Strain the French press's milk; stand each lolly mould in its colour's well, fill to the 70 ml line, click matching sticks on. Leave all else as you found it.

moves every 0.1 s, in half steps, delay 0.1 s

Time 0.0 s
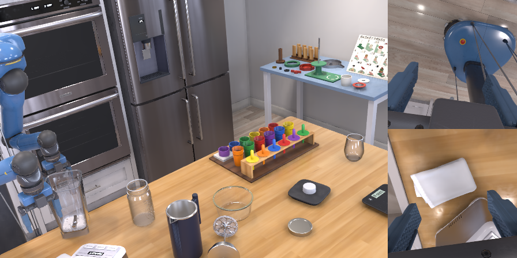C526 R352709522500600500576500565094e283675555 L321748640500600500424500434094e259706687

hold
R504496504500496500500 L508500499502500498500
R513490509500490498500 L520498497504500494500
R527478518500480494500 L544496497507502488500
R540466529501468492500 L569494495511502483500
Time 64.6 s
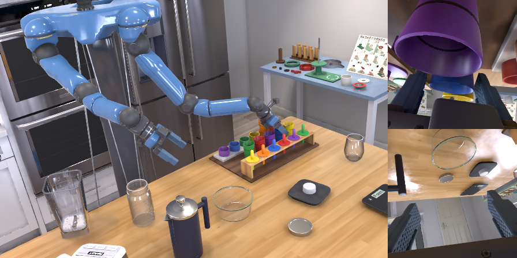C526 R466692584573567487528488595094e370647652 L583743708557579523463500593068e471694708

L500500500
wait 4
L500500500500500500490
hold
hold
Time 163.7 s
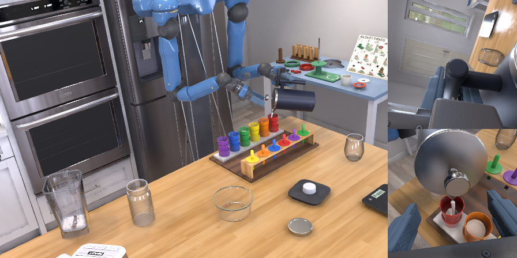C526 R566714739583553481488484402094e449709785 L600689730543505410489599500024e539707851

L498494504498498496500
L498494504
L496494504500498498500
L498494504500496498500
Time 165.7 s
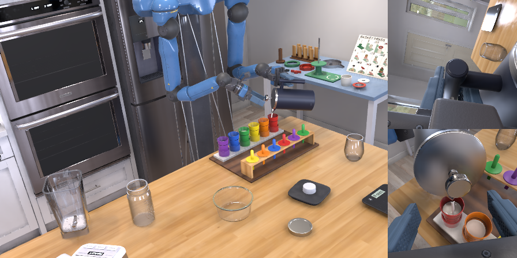C526 R566714739583553481488484402094e449709785 L600689731549505413490599500024e539706853

hold
hold
hold
hold
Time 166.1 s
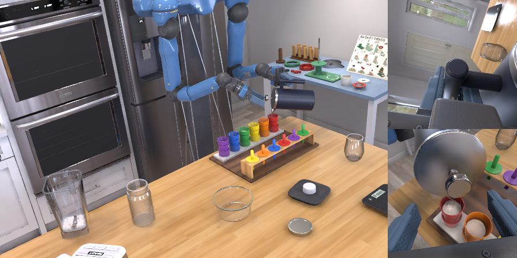C526 R566714739583553481488484402094e449709785 L600689731549505413490599500024e539706853

hold
hold
hold
hold
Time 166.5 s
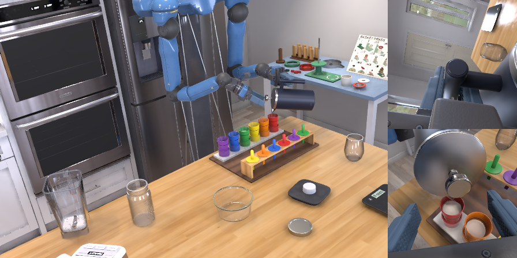C526 R566714739583553481488484402094e449709785 L600689731549505413490599500024e539706853

R493502491500498504500 L500496502
R487508481501494508474 L504498500500500502500
R478512468503490510500 L508500501500502506500
R469518454505488516500 L512502499500502506500
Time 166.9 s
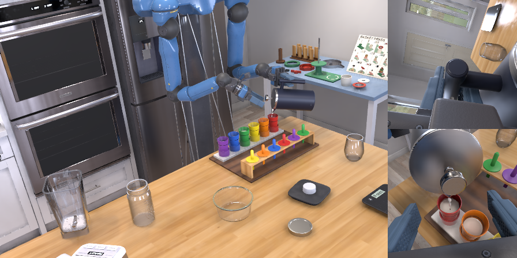C526 R564715737581556483491484402094e451709784 L600689731548505413488599500024e539707853

R456524439507482521500 L518506499499502510500
R445526428508476523500 L524508500501502516500
R439524423508474523500 L530514500500502522500
R437522427508474523500 L534516499498500526500
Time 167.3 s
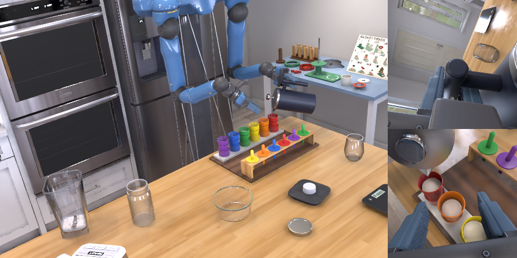C526 R555720724574567497506489401068e458708778 L605691731546511412478598500024e539707849

R442518440509478519500 L536518501500500528500
R453512452507482513500 L536512503500500530500
R466506469503486508500 L536508503499498534500
R477502482502492504500 L536500503499498534500
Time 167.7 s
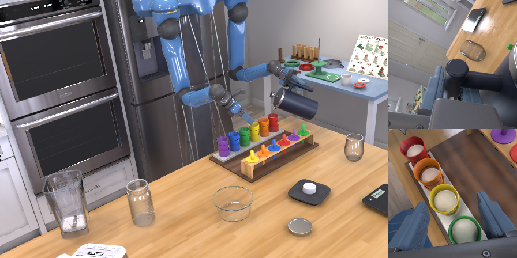C526 R543725710564575514524498403068e464706766 L613696730541521411456590501024e541708843

R488500493502496502500 L532494504499500534500
R496500500 L528488504499500536500
L524484502499498538500
L520480501497498538500
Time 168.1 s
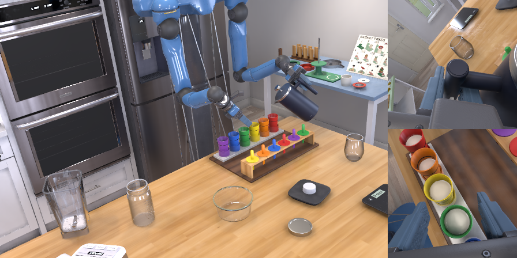C526 R540725708562576518529499404068e465705763 L621696731533533412430572501024e550709833

L514480503499500538500
L508482503499500542500
L502486502499500542500
L498488502499500540500
